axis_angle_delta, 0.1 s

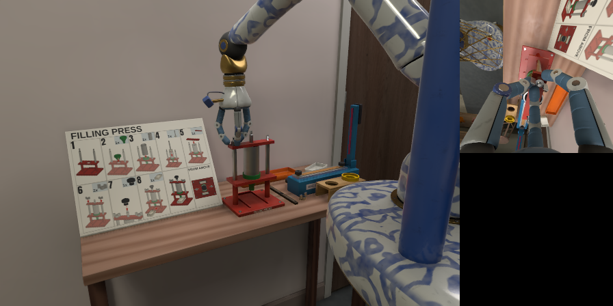R 475 277 932, 0 -1 -100, 100 -7 0, 14, tips 0 -13 148, 25 4 147, -7 0 141. Base. Camera -376 473 1137, 94 -20 -27, -21 -98 -3

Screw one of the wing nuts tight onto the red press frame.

position: 0.1 0.6 0.8; rotation: 0.10 0.00 0.99 5.5; gripper: 2.0; thumb: 0.0 -0.7 -0.1; index: 0.5 0.4 0.0; middle: -0.3 0.6 0.0
base: 0.0 0.0 0.0
